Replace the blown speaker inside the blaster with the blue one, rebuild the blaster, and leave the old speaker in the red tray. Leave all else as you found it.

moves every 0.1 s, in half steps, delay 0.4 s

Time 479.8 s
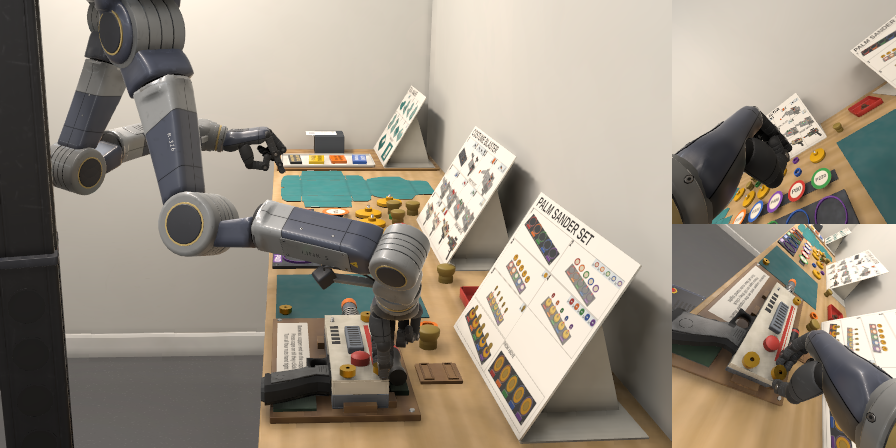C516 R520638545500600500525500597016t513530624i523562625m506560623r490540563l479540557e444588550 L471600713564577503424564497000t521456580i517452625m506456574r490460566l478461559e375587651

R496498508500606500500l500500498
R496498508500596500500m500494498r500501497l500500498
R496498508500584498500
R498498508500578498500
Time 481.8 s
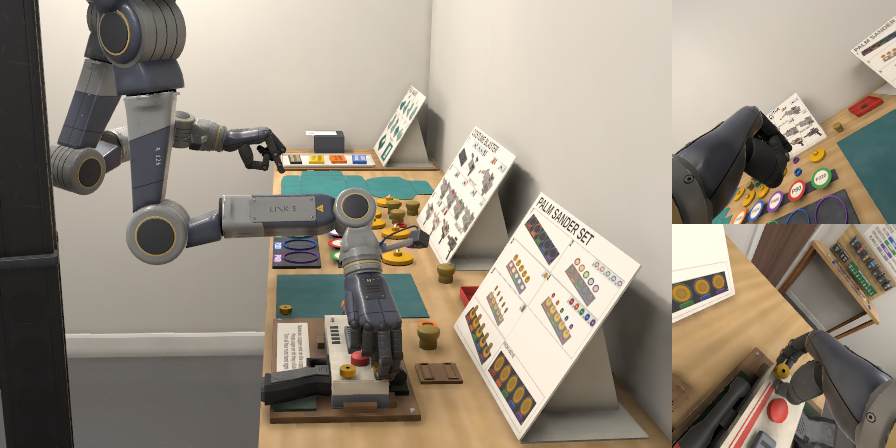C516 R519638546499600501552502414027t514526624i523569625m506568625r490541557l478541552e427593571 L470599714564576503424565496000t521456580i517452625m506456574r490460566l478461559e375587651

R498498498500422498500r500500502
R498496496500420498500t501499501r500500502
R498498498500414498500r500500502l500500502
R498500500500406500500r500500502
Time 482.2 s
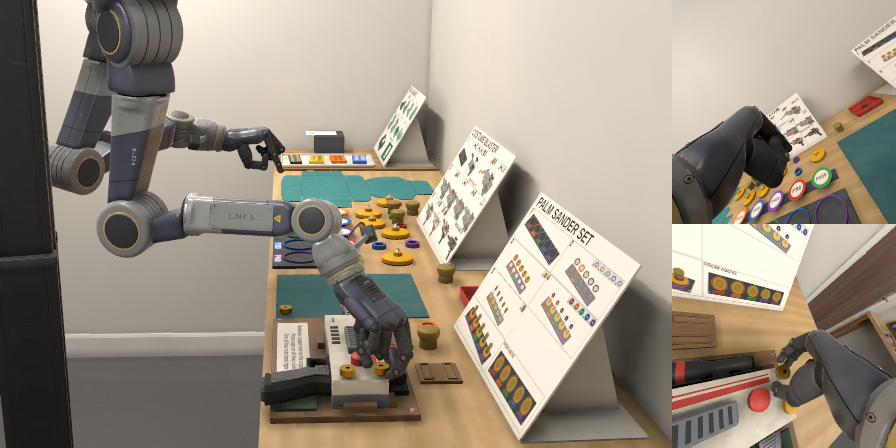C516 R519639546499600500588501453031t514525624i523570625m506571626r490540562l479538557e421593578 L470600714564576503424564496000t521456580i517452625m506456574r490460566l478461559e375587652

R498500500500396500500r500500502
R498498500500388500500e564490412
R498498500500382500500t500506500i500495500m500494500
R496500498500380500500
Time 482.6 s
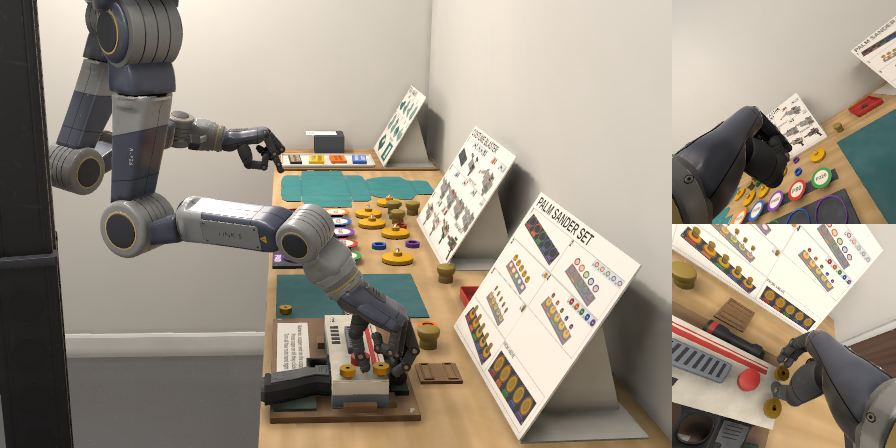C516 R519638546500600500599500514032t515524625i523570625m506570626r490540565l479539559e427593572 L470600714564576503424564496000t521456580i517452625m506456574r490460566l478461559e375587652

R498498502500380502500t500506500i500495500m500494500
R496498502500380502500t500502499i500499500m500499499
R496498502500396502500t499508497i500498499m500498498r500500499l500501499
R498496502500440502500t499515495i499495498m500495497r500500497l501501498
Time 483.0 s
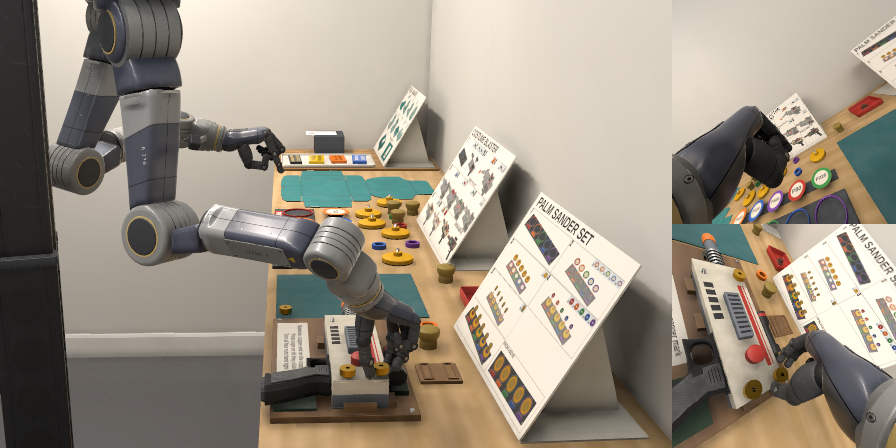C516 R519638546501600500546500589025t516526625i523566625m506566626r490540566l479539560e442589553 L470600714564576503424564497000t521456580i517452625m506456574r490460566l478461559e375587652

Rt500521493i499492497m500492497l501500497
Rt501519494r500500497l501500497
R494498504i499493498r500500497
R494498504500514500500r500500497l500500498
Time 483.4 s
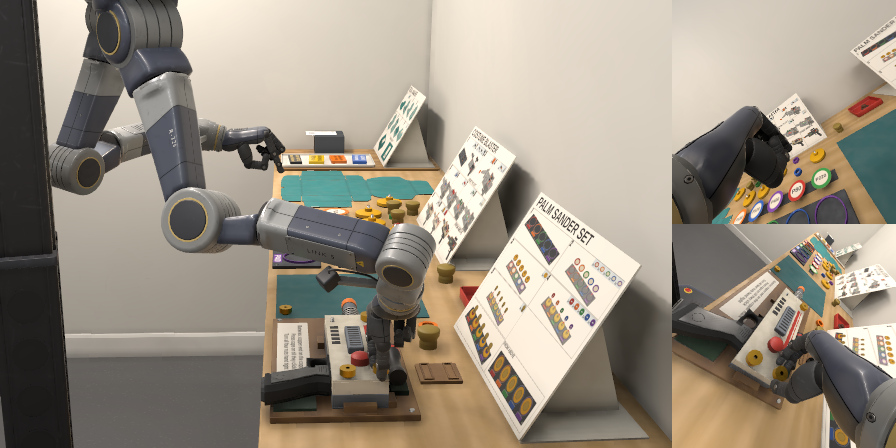C516 R519638545501600500478500597019t516529624i523563625m506563624r490540565l479539559e457580542 L470600714564577503424564497000t521456580i517452625m506456574r490460566l478461559e375587651

R494498504500558502500r500500497l500500498
R494498506498600502500r500500497l500501498e420548542
R494498506498618502500l500501498
R494498506500620500500t503519494r500501498l500501498
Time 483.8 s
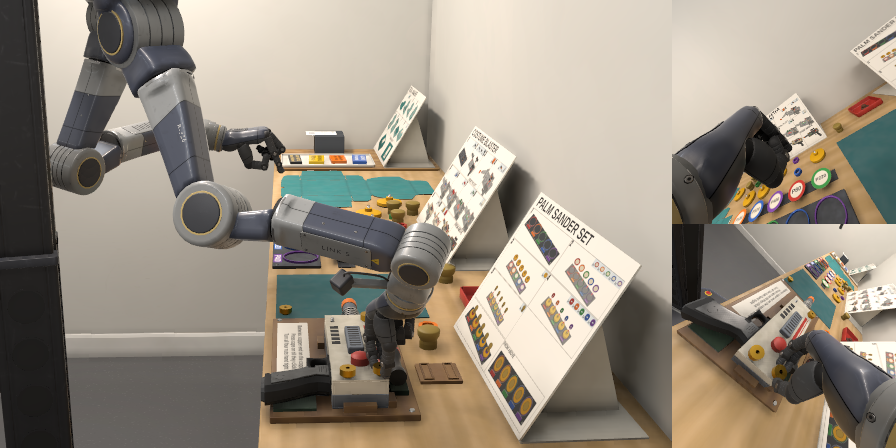C516 R520638545501600500478500597016t516530624i523563624m506560623r490540562l479539556e457580542 L470599713564576503424564497000t521456580i517452625m506456574r490460566l478461559e375587651

R496500506500620500500
R496500506500620502500
R496498506500614500500t505518494r499501498l500501499
R496498508500606500500
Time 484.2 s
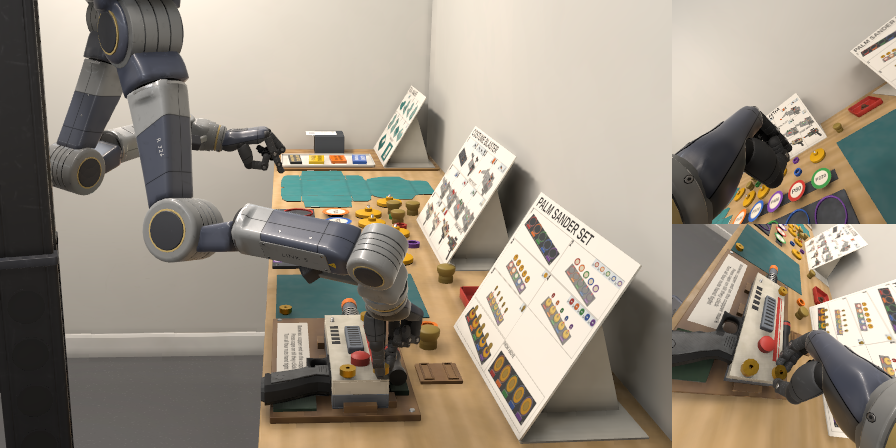C516 R519638545500600500548500588016t514530624i523562624m506560623r490540559l479540553e439590555 L470599713564576503424564497000t521456580i517452625m506456574r490460566l478461559e375587651

R498498508500594500500
R498498508500584500500t506517495m500494498r500502499l500501499
R498498508500578498500
R500500508500576500500
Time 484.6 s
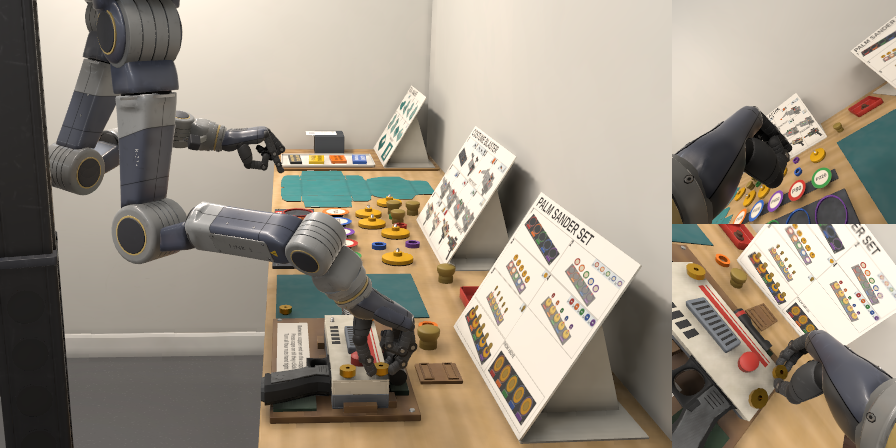C516 R519638545500600500598500520016t513531623i523562624m506561624r490541557l478541552e425593574 L470600714564576503424564496000t521456580i517452625m506456574r490460566l478461559e375587652

R500498508500576500500
R500498508500578500500
R502500508498584500500
R502500508498592500500t505516495i499491498m499493497
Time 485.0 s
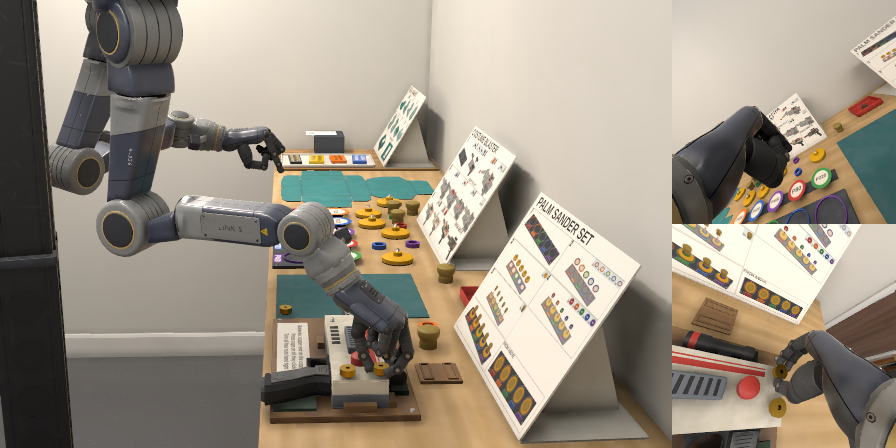C516 R519638545499600501588501453016t515531624i523563625m506561624r490543556l478542551e421593578 L470599714564576503424564497000t521456580i517452625m506456574r490460566l478461559e375587651

R502498506500598498500t503511497i499494499m500495498e584494436
R502500504500608500500t501502500i500498500m500499500
R502498504498586500500t500498500i500500499m501501500
R502498504498500500500t500498500i500502500m500503501
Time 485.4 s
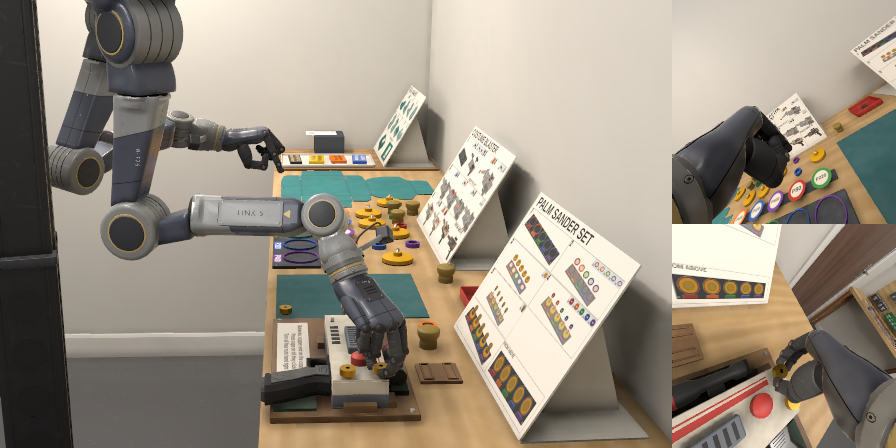C516 R518638545499600501543501410016t515532624i523564625m506562624r490543556l478542551e428593570 L470599714564576503424565497000t521456580i517452625m506456574r490460566l478461559e375587651

R500500502500422500500t500497500i500503500m500503500
R496496502500398498500t500497500i500504500m500502500
R496494504498400498500t500497500i500503500m500502499
R500496502498410498500i500500499
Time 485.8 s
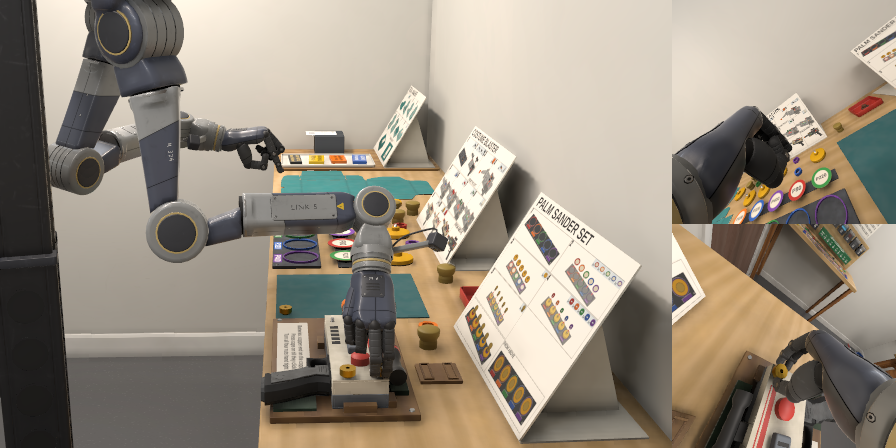C516 R519639546500600500500500400020t515530624i523566625m506565625r490543556l478542551e441591562 L471600714564577503424564496000t521456580i517452625m506456574r490460566l478461559e375587651

R502498500498418498500i500499500
R500498500498422498500
R498498498498422498500m500499500
R498498498500422498500
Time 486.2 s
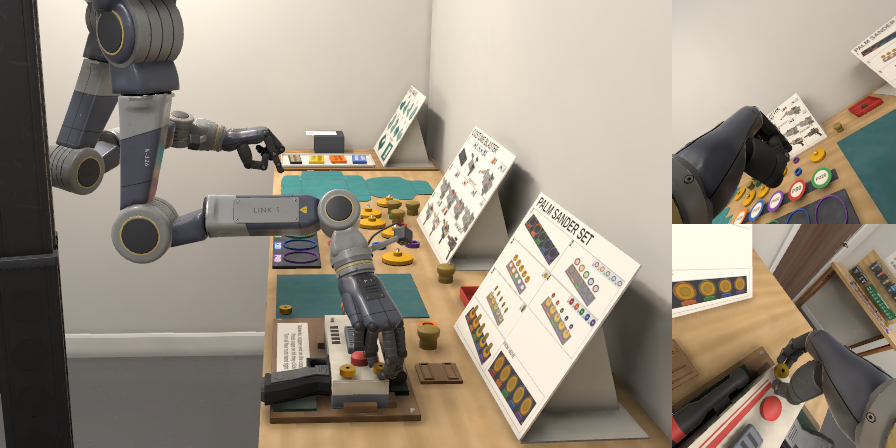C516 R519638546499600501566502425027t515527624i523569625m506568624r490543556l478542551e424593574 L470600714564576503424565496000t521456580i517452625m506456574r490460566l478461559e375587651

R498498498500420498500t500498500m500501501r500499502l500499501
R498498500500414498500i500501500m500502501r500498506l501497503
R498500500500404500500r500499504l501498506
R498500500500394500500t500499500i500502500r500497505l501499504
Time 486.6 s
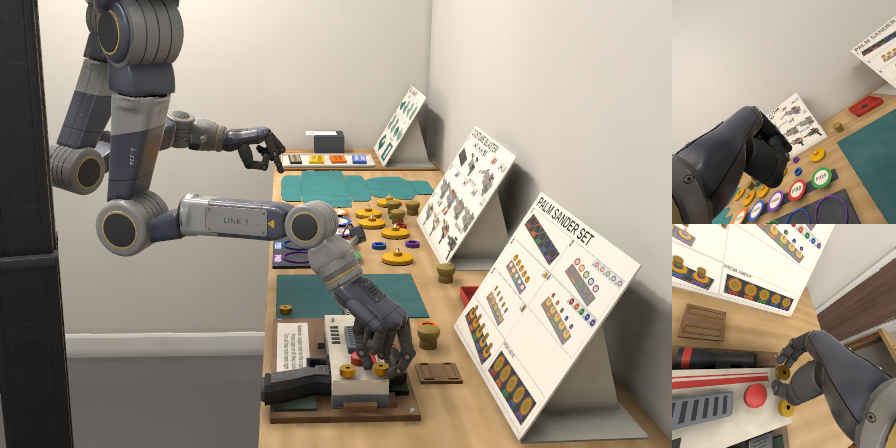C516 R519639546499600500595501468026t515527624i523568625m506567624r490543556l478542551e421593578 L470600714564576503424564496000t521456580i517452625m506456574r490460566l478461559e375587652

R498498502502386500500m500501500r500498504l500500502e564488408
R498498500502382500500t500504500i500496500m500496500r500499505l500499504
R496500498500382502500t500499500i500496500
R496498502500380502500
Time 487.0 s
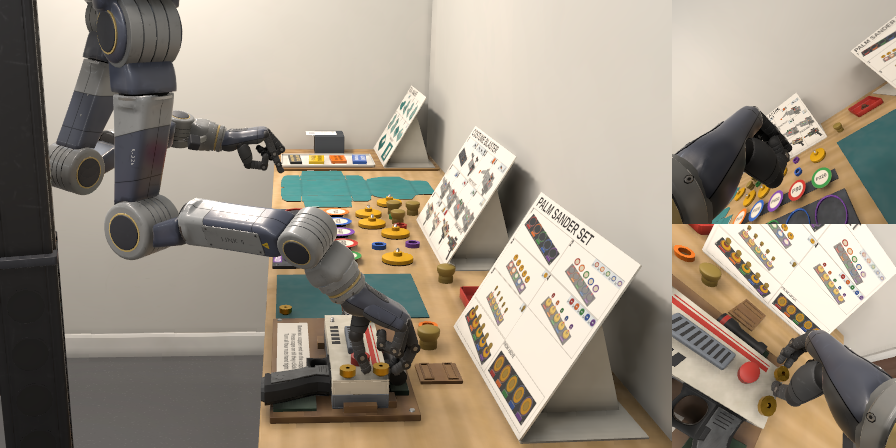C516 R519638546500600499594500534029t515525624i523569625m506569625r490542560l479540555e430593568 L470600714564576503424564496000t521456580i517452625m506456574r490460566l478461559e375587652

R496498502500380500500i500496500m500496500
R496498500500418500500
R496498500500510502500t500504500i501500500m500499500
R496498502500586502500t500501500i500499500m500499500e432540538
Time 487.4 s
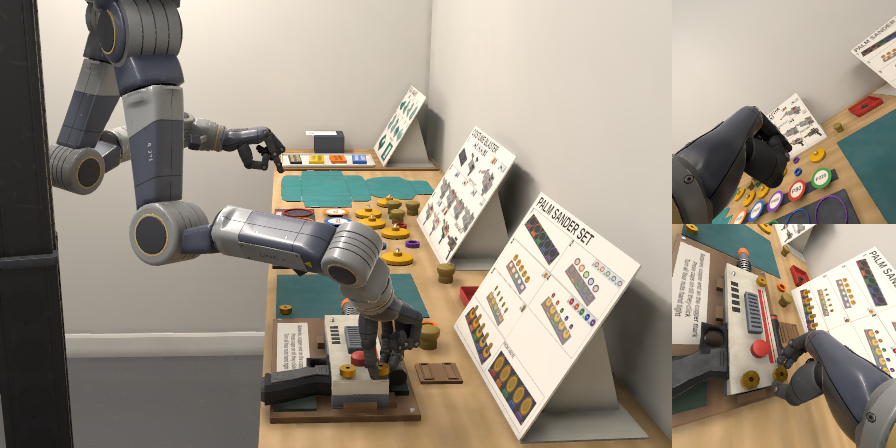C516 R519639546500600500534500594026t515525624i523566625m506566625r490540565l478539559e447586547 L470600714564576503424564497000t521456580i517452625m506456574r490460566l478461559e375587652

R494498500500614500500t500504500i500499500
R494498502500618500500t501502500i500499500
R496498502500620500500t501510498i499496499m500496499r500500498l501501499
R500498500498618500500t502516496i499493498m500492497r500500497l501501497
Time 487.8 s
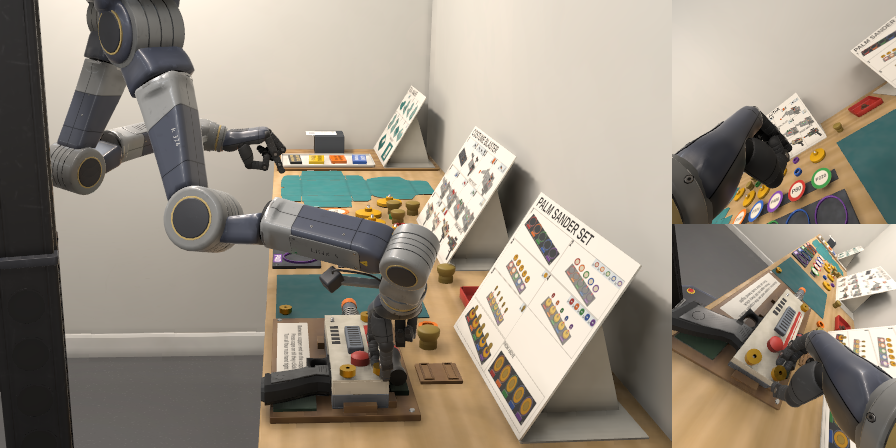C516 R519639546500600500519500598024t515525624i524564625m506563625r490540566l478539559e448586546 L471600714564577503424564497000t521456580i517452625m506456574r490460566l478461559e375587651

R500500500498612500500t502519494i499492497m500491496
R498500500498604500500i499493498m499489496r500500497
R498498500498592498500t501517495r500500497l500500498
R498498500498582498500l500500498
